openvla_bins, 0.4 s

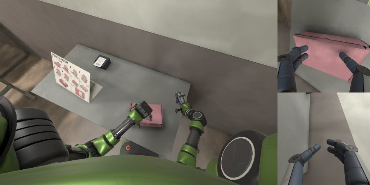R 288 16 883, -32 -82 48, 6 -52 -85, 16, tips 0 -17 145, 12 16 147, -12 16 146. L 35 186 847, 34 40 85, -94 9 33, 82, tips 0 50 145, 12 -48 147, -12 -49 146. Base. Camera 971, 0 -46 -89

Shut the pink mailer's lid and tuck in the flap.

127 128 127 128 128 128 33 128 128 128 128 128 128 128 128 128 127 134 137 128 128 128 166 128 128 128 128 128 128 128 128 128 128 128 128
